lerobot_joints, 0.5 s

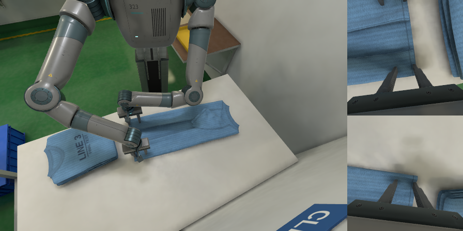R joints 72 26 -110 90 72 -64 65, 572 -127 17, 0 0 -100, 12 -99 0, 54. L joints 43 -3 -88 95 43 -97 101, 363 -156 17, 0 0 -100, 12 -99 0, 54. Torso joints 854. Base. Camera 838 -14 921, -48 11 -87, 14 99 5
{"right_j1.pos": 72.0, "right_j2.pos": 25.8, "right_j3.pos": -109.7, "right_j4.pos": 90.4, "right_j5.pos": 71.6, "right_j6.pos": -63.8, "right_j7.pos": 64.7, "right_grip.pos": 42, "left_j1.pos": 42.6, "left_j2.pos": -3.2, "left_j3.pos": -87.6, "left_j4.pos": 94.6, "left_j5.pos": 42.8, "left_j6.pos": -97.2, "left_j7.pos": 100.6, "left_grip.pos": 42, "t1.pos": 854.4, "forward.pos": 0.0, "left.pos": 0.0, "turn_left.pos": 0.0}

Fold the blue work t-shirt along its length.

{"right_j1.pos": 71.8, "right_j2.pos": 25.1, "right_j3.pos": -109.6, "right_j4.pos": 89.9, "right_j5.pos": 71.5, "right_j6.pos": -63.8, "right_j7.pos": 64.8, "right_grip.pos": 29, "left_j1.pos": 42.3, "left_j2.pos": -2.4, "left_j3.pos": -87.5, "left_j4.pos": 95.2, "left_j5.pos": 42.7, "left_j6.pos": -97.1, "left_j7.pos": 100.7, "left_grip.pos": 29, "t1.pos": 853.6, "forward.pos": 0.2, "left.pos": 0.0, "turn_left.pos": 0.0}
